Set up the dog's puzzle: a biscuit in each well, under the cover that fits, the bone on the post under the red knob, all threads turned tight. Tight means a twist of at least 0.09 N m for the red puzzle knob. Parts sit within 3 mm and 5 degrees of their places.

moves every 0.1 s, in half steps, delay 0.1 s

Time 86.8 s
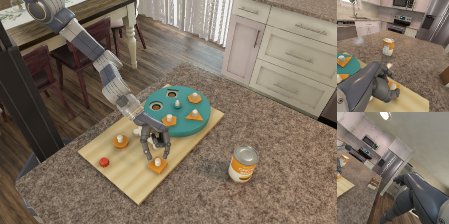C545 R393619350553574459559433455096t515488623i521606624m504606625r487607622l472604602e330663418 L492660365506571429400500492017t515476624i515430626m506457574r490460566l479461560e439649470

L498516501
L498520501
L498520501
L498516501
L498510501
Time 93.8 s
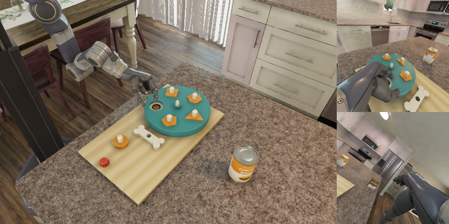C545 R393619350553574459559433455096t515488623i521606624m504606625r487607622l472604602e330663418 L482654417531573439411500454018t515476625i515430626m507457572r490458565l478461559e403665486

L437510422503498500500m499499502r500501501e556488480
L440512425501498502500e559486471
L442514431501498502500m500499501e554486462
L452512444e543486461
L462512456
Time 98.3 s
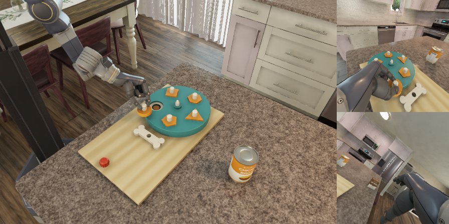C545 R393619350553574459559433455096t515488623i521606624m504606625r487607622l472604602e330663418 L481654417536575444416499445005t515469624i516441626m506456566r491460558l479461553e409664485

L528510544502496499500m500499498
L517508527t502488497m500499498r500499499l500499499
L508510514
hold
Lr500498499l500499500
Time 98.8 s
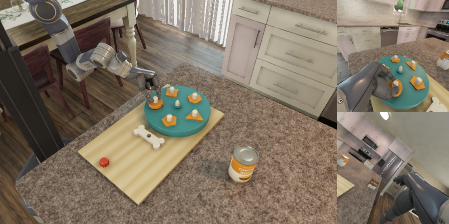C545 R393619350553574459559433455096t515488623i521606624m504606625r487607622l472604602e330663418 L489657428538575446418500443006t515469624i516441626m506455563r490459557l478459551e402665486

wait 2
L498498501
hold
L498500501498500501500
L498502501
L500504503
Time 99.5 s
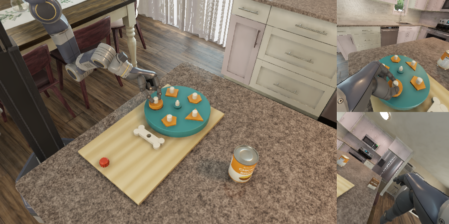C545 R393619350553574459559433455096t515488623i521606624m504606625r487607622l472604602e330663418 L489657428538575445418499443006t516469624i516442626m506455563r490457556l478458551e402665486

L498506501
L498508501
L498510501
L498508501
L497506500
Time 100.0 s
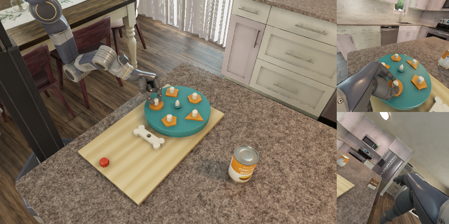C545 R393619350553574459559433455096t515488623i521606624m504606625r487607622l472604602e330663418 L489660428538575445418499443006t516469624i516442626m506455563r490457556l478458551e399665485

hold
hold
Lt500490497i501509497
Lt500497499i500503499
Lt500501500i500499500
L498498501t500502500i500498500
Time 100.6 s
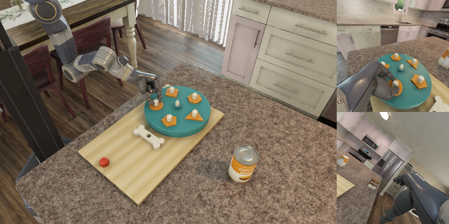C545 R393619350553574459559433455096t515488623i521606624m504606625r487607622l472604602e330663418 L489660428538575445418499443007t516470624i516441626m506455563r490457556l478458551e398666485

L498492501t500503500i500497500
L497484500t500504500i500496500
L496470495t500511500i500487500m500501505r500502504l501502502
L493464485503498503500t499507500i499488500m500501504r500501504l500501503
L485476453510492510500m500501508r500502507l501502506
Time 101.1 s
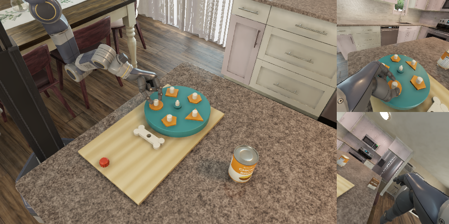C545 R393619350553574459559433455096t515488623i521606624m504606625r487607622l472604602e330663418 L489657427538575445418499443015t516476625i516435626m506455563r490457556l478459551e403665486

L480490421516486513500m500501507r500500504
L478504405518484516500m500500506r500500504l500501502e628446433
L474514400519482518500m500500502r500500502l500500502e600444407
L472522404521482517500m500500502r500500502e566448393
L473526409519484518500
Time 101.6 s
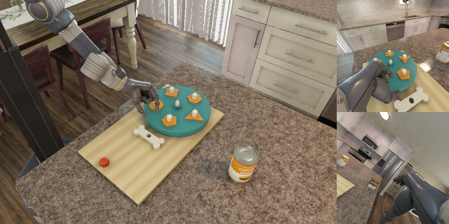C545 R393619350553574459559433455096t515488623i521606624m504606625r487607622l472604602e330663418 L484656407534586461426498432024t515480625i515426626m506457573r490459564l478461557e434653473

L477528426515486516500r500501501l500500501
L482530445512490511500r500501501l500500501
L489526468508496507500
L494520487503498503500
L497512497
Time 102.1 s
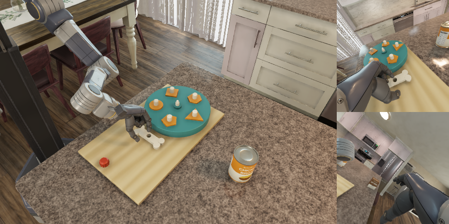C545 R393619350553574459559433455096t515488623i521606624m504606625r487607622l472604602e330663418 L479664389526594478435500424024t515480625i515426626m506457574r490460565l478461559e438645452

hold
hold
hold
L498506501
L498512501
L498512501
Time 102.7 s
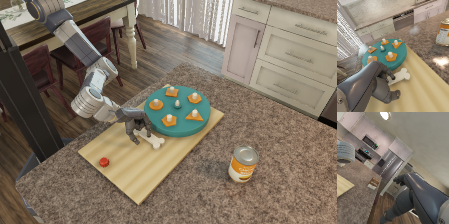C545 R393619350553574459559433455096t515488623i521606624m504606625r487607622l472604602e330663418 L479667389526594478435500424024t515480625i515426626m506457574r490460566l478461559e437645451

L498508501
L496504498
L492500493
L488498489
L487498487
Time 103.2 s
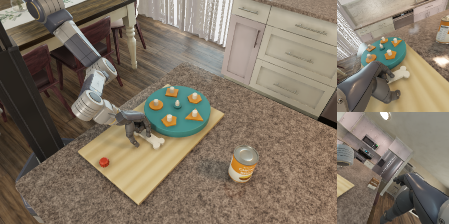C545 R393619350553574459559433455096t515488623i521606624m504606625r487607622l472604602e330663418 L478669388526594478435500424024t515480625i515426626m506457574r490460566l478461559e436646451

L487498487
L490498490
L492490496
L498482504
L511480517
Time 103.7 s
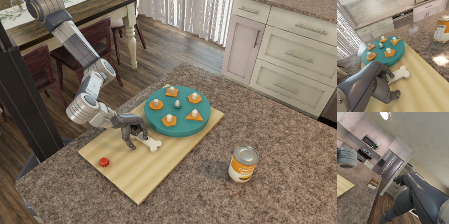C545 R393619350553574459559433455096t515488623i521606624m504606625r487607622l472604602e330663418 L476668385526594478435500424024t515480625i515426626m506457574r490460566l478461559e436645449

L523486528
L518496526
L512502518
hold
hold
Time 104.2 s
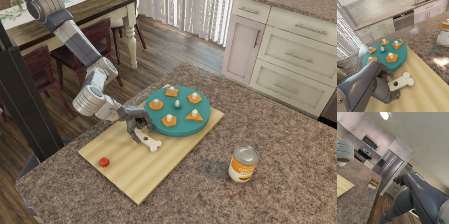C545 R393619350553574459559433455096t515488623i521606624m504606625r487607622l472604602e330663418 L480666390526594478435500424024t515480625i515426626m506457574r490460566l478461559e437646452

L498498501
L498498501
L498500501
L500506503
L501514504502498499500
L500518503
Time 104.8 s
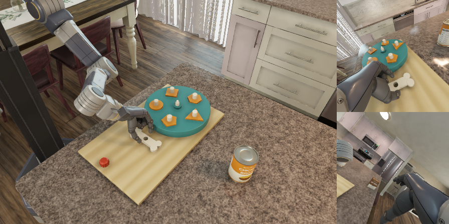C545 R393619350553574459559433455096t515488623i521606624m504606625r487607622l472604602e330663418 L481667390526594478435500424024t515480625i515426626m506457574r490460566l478461559e437646453

L498518501500498500500
L497512503
L498506501
L498502501
hold
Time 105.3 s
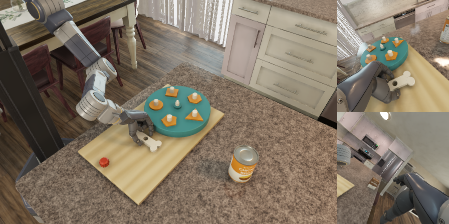C545 R393619350553574459559433455096t515488623i521606624m504606625r487607622l472604602e330663418 L481671391527594479437500423024t515480625i515426626m506457574r490460566l478461559e436647453

hold
Lt500496500i500506500
Lt500495500i500507500
Li500507500
Lt499495500i500508500
Lt499495500i500508500
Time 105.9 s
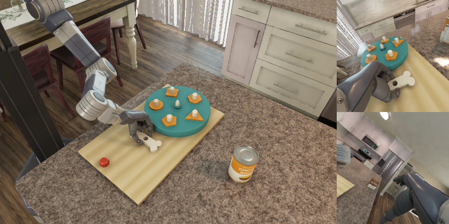C545 R393619350553574459559433455096t515488623i521606624m504606625r487607622l472604602e330663418 L481671391527594478437500423018t516477625i515431626m506457574r490460566l478461559e436647453

Lt500495500i501508499
L497504500500502500500t500498499
Lt500493498i501509497m500500499r500500499l501500499
L497498500t501489497i502513496m500500497r500500497l501500497
L497490500t501487497i502514496
